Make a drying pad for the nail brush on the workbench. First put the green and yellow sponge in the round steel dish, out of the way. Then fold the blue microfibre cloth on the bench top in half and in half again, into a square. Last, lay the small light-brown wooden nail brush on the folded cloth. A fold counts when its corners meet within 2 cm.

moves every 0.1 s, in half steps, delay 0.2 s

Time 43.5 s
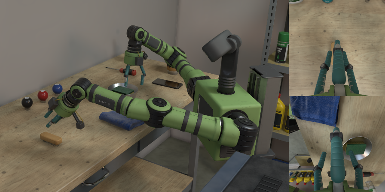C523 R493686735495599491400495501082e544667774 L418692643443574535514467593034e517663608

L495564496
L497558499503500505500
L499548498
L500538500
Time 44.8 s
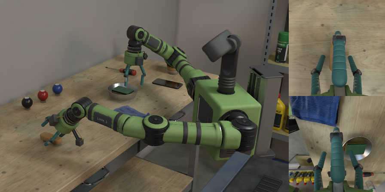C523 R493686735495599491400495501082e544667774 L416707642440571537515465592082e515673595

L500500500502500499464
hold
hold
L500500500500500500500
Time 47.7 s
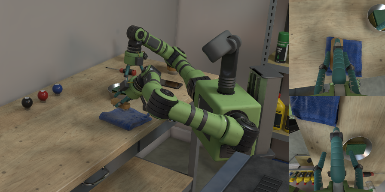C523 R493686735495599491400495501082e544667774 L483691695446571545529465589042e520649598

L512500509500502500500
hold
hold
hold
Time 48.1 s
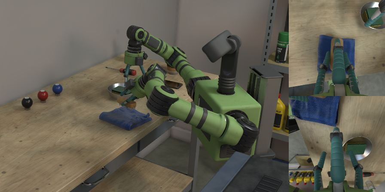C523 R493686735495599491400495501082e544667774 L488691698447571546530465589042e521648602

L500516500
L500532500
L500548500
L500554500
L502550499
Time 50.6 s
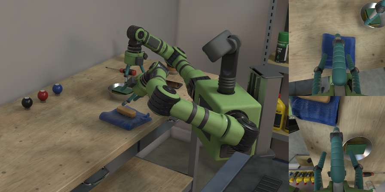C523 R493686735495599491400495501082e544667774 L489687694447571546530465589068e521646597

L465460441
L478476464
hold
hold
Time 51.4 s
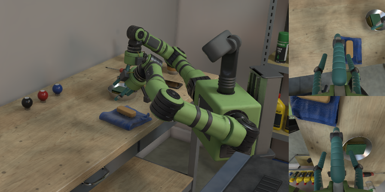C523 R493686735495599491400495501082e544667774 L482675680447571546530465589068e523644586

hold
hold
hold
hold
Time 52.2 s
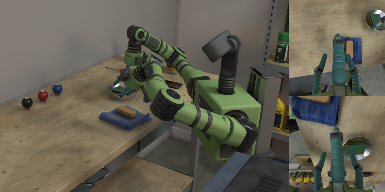C523 R493686735495599491400495501082e544667774 L482675680447571546530465589068e523644586

done
